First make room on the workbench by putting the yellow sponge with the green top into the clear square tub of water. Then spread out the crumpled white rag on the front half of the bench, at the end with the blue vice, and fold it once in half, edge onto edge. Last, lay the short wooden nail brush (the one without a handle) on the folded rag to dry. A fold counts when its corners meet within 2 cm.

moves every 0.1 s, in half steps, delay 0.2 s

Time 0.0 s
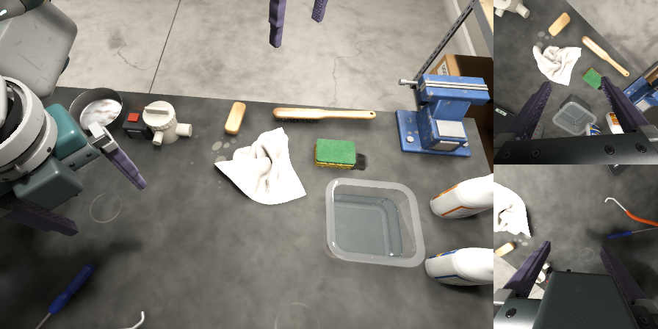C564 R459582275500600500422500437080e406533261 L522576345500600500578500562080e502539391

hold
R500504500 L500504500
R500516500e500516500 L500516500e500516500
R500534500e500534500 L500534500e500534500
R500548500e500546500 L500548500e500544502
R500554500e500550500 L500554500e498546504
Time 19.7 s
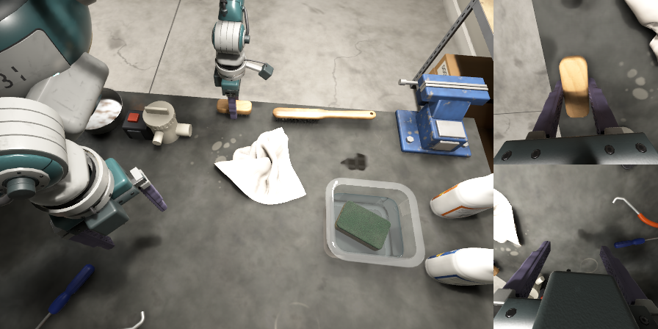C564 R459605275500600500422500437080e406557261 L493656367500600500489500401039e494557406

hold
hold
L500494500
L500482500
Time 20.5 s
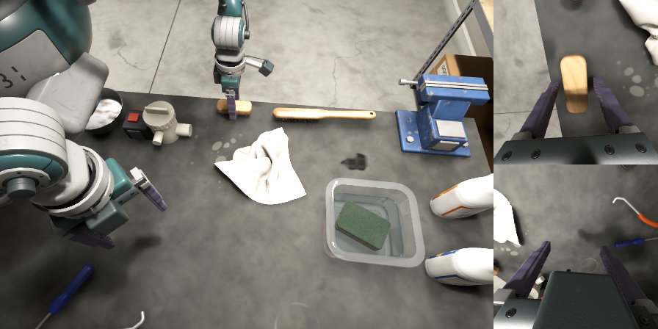C564 R459605275500600500422500437080e406557261 L493653367500600500490500401056e493554407

L500478498
L500490500
hold
hold
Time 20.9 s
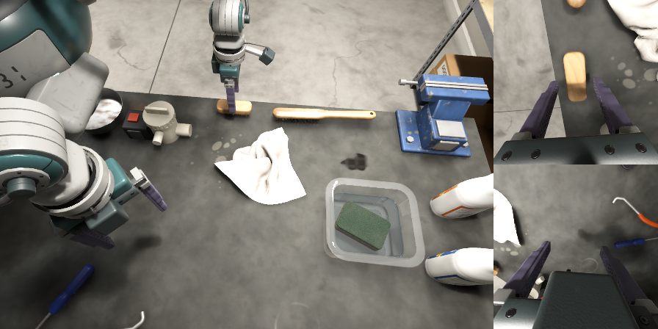C564 R459605275500600500422500437080e406557261 L493645367500600500489500401056e491548408

hold
R505508509500490496460 L510500483500496498476
R510518521501476492460 L522502463500492496500
R518530532501462488460 L536502442499490494500
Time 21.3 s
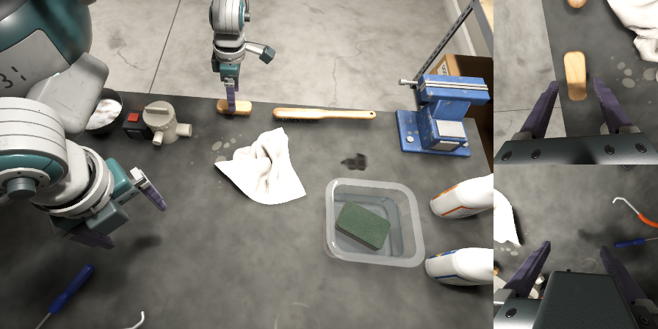C564 R459605275500600500422500437080e406557261 L493645367500600500489500401056e491548408

R523538542500454484500 L546502428501486494500
R527542547500448482465 L551502418501484494500
R528544549500446482500 L553502414499482492500
R528544549500444482500 L555502413499482492500e521576433
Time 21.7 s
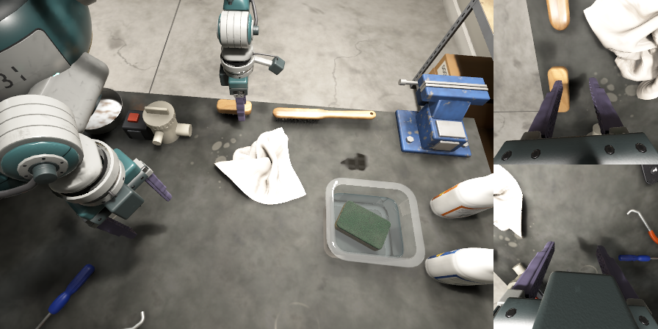C564 R462611281508600501440506420062e406561261 L500645356503600501497501400037e495559405

R526544551502444482500 L555504413501482492500e518568424
R526544551502444480500 L557502411501482490500e515556414
R526544551502446480500 L555502413501484490500
R526542551500446482500 L555502413499484492500
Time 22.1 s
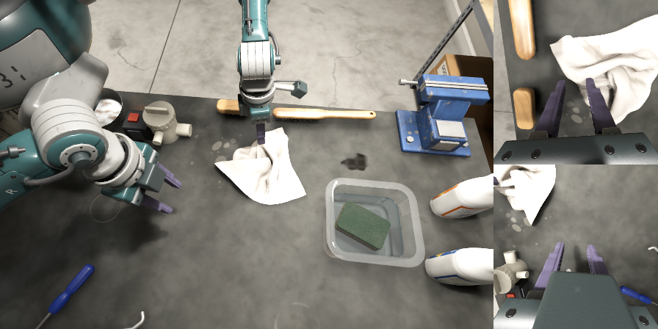C564 R468621292520598507478512403036e407568263 L511646338507600502510501401032e500575391

R526542551500446482500 L555504415499484492500
R524542552502444480500 L555504417501484490500
R522542552502444480500 L550504424501484490500
R524544554500444480500 L540502439499488492500
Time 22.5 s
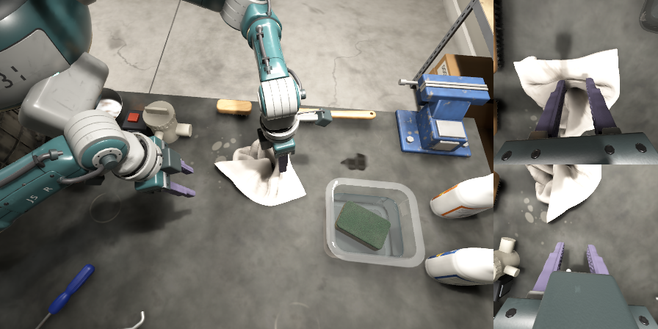C564 R473630303528594517519512403036e408575266 L522646320512599504523501403032e501583371

R524544554500444482500 L530500458499492494500
R522542552500446482500 L518502480
R519538546500450482500
R514530537500460486500 L502500500
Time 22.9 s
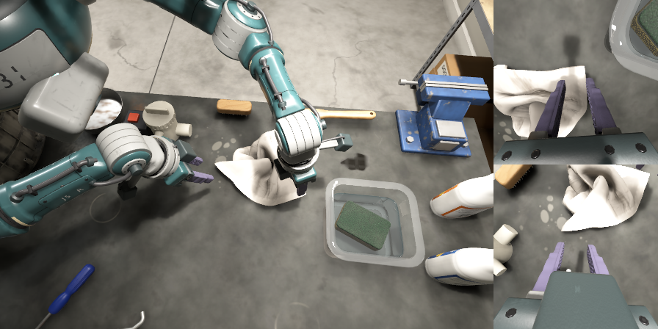C564 R478639314531590530557508419036e410581271 L530647307515599506531501405032e498583354

R511520525501472490500
R506510513499486494500
hold
hold
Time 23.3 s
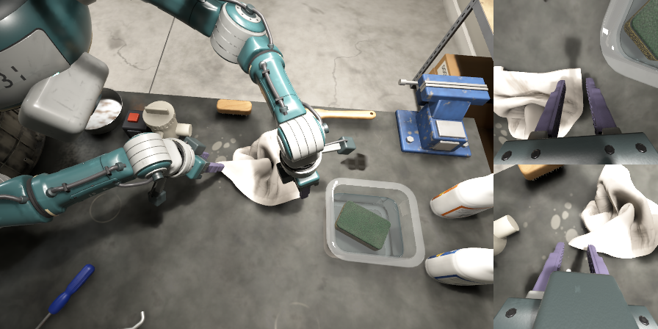C564 R482646322529587540579501439036e413585278 L531647306516599506532500405032e498583353

R500500498500500500500
hold
hold
R502516504 L502516500
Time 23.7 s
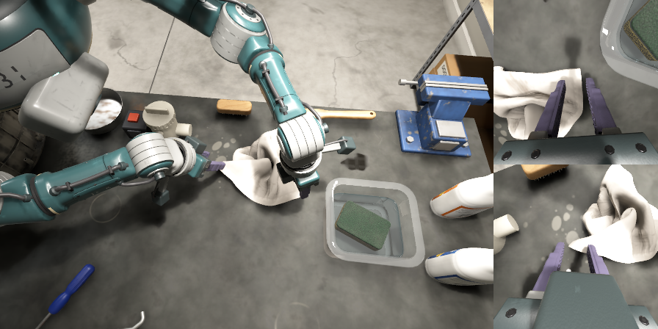C564 R482646323530587540581500441036e413586278 L531647306516599506532500405032e498583353

R505532506 L504532500
R505542509 L502542502
R505540508 L502542502
R505536506 L502536502
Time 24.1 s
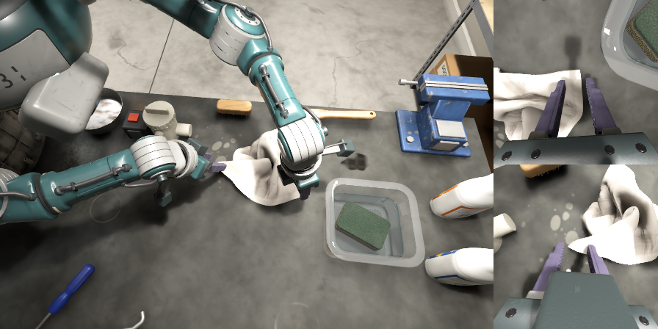C564 R482649324530587540581500441036e413587280 L532650306516599506532500405032e497584352

R502526502 L500526500
R500514500 L500514500
hold
hold
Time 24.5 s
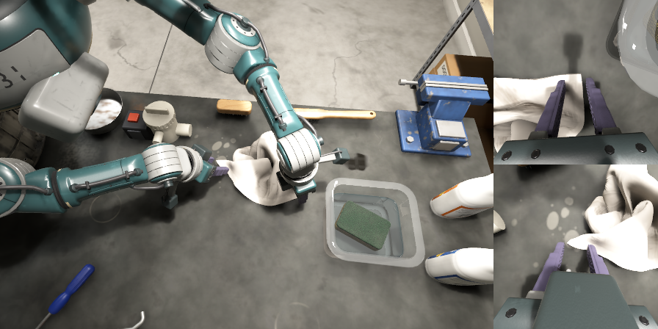C564 R483657325530587540581500441036e414590285 L532657306516599506532500405032e495586350

R498504500500500500464 L500508500498500498468
hold
hold
L500508500500500500500
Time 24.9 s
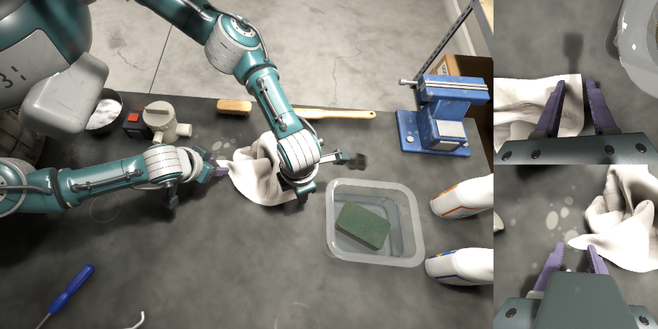C564 R483657325530586540581500441036e414590285 L532657306516598506532500405033e495586350

hold
hold
hold
hold
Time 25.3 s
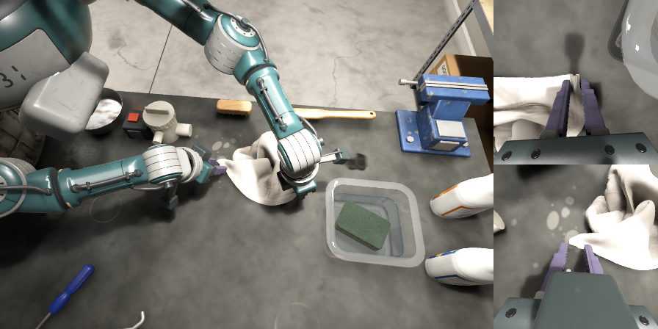C564 R483657325530586541581500441021e414590285 L532657307516598507532502405012e495586349

hold
hold
hold
hold
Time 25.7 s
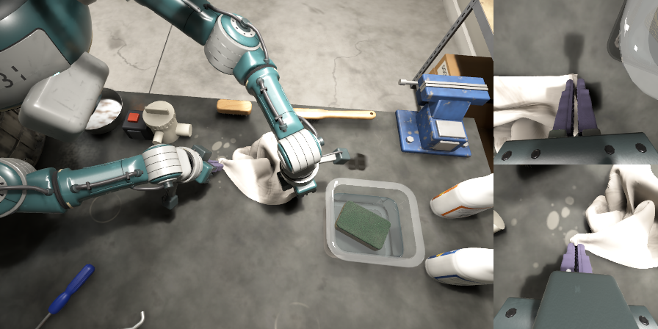C564 R483657325530586541581500441003e414590285 L532657306516598507532501405004e495586349

R498482504e505486489 L498486504
R495460513e506478479 L498464514498502498500
R492434523498500502500 L501436530498504500500
R491416529 L502416538500506502500
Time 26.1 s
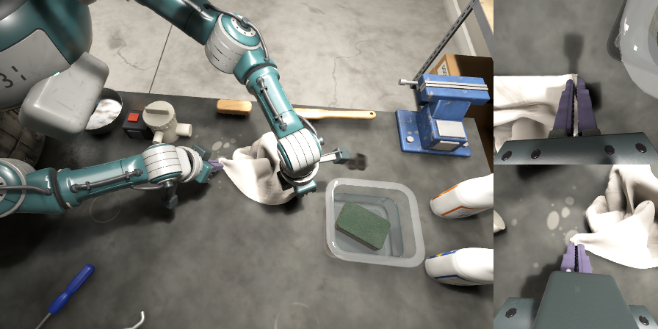C564 R483656325530586540581500441003e414589284 L532656307516598506532501405004e496586351

R491406531 L503404542500506502500
R487408532 L501404544
R486410536506500501500 L501408548500506502500
R486412540510500501500 L502408552498508504500
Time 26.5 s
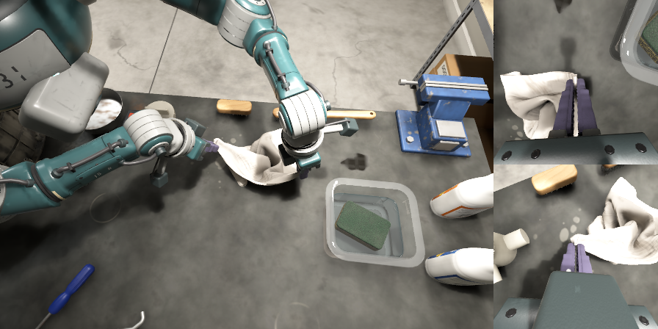C564 R481639331529587539580500441003e416582279 L532640314517598504528499404004e501581363

R485412544514500498500 L503408560497508506500
R483414550520498498500 L503412566497506506500
R482416552524498499500 L502412570495508507500
R482416554526500499500 L502412572493508509500
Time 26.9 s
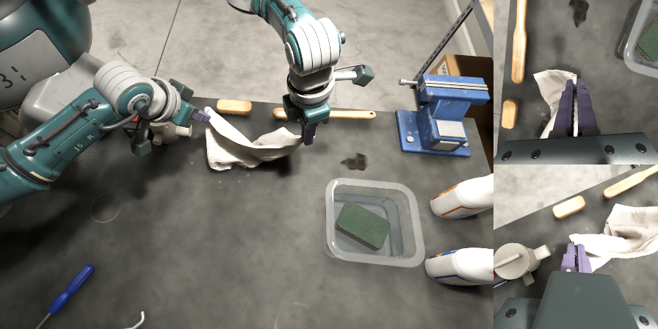C564 R478620339530585544580503440003e417575278 L532621325515599502524498403004e504573374

R482418554526500497500e504486500 L502414572493508509500
R482420552526500497500e504486500 L502418570493508509500
R485434542522498500500 L502432556495508509500
R489450529516498500500 L503450542497506506500e494474521
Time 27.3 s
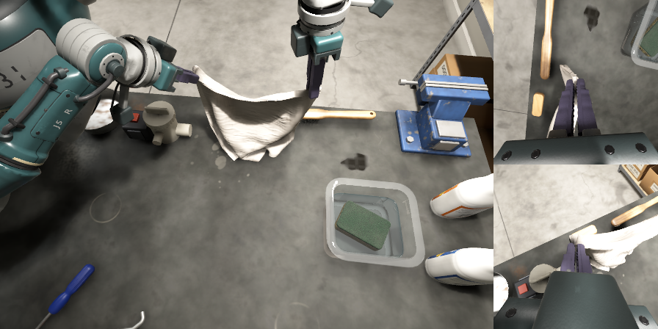C564 R474602350531575558581512442003e418572277 L533603340510599496519495402004e503565387

R491460523512500499500e502496502 L502458532498504504500e492468521
R490468515508500499500e502500502 L500466522498504502500e492468519
R490492483494500503500e497490490 L497492488496506502500e500486500
R490518447478500504500 L492518451496510502500
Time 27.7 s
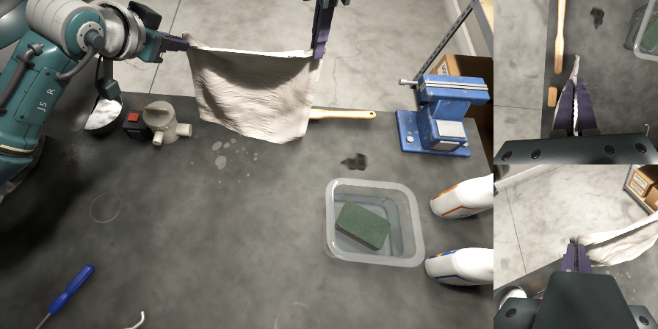C564 R472590357531567567581518444003e419570278 L533590350505600493515492401004e502558393

R489540423468500506500 L491540422498510500500
R488550413462498506500 L490548413498510498500
R490556407462498506500 L490554407498510498500
R490560407466500504500 L490558409498508496500
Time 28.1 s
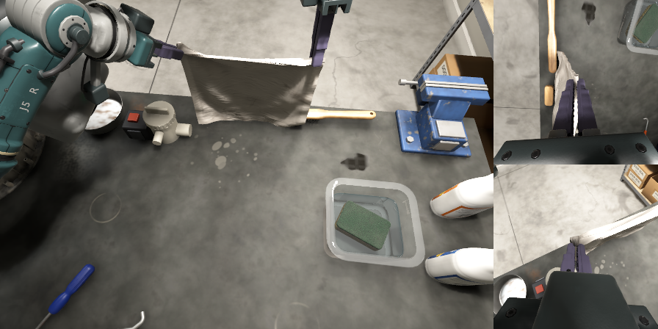C564 R469593349530575559581513442003e417567274 L532593342503600491509491401004e503557389

R490564413474500503500 L491564415501508494500
R491566420482500504500 L491568420503508492500
R492572426488500503500 L492572426503508492500
R492574432 L492574432505506489500
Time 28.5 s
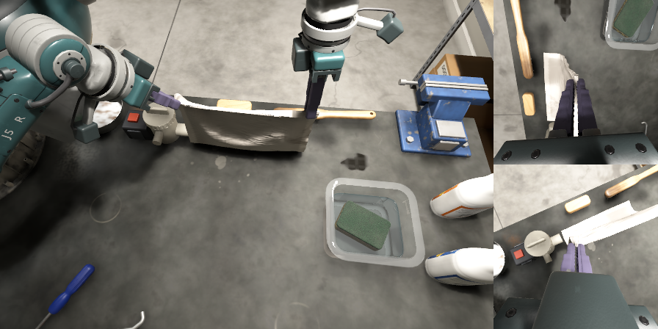C564 R467605329527588540581502441003e412567268 L530605323505600491503491400004e506562377

R493576434 L493574434505506489500
R493574434 L495574434505508489500
R493574434498502500500 L495574436505508489500
R493570440 L493570440505506487500
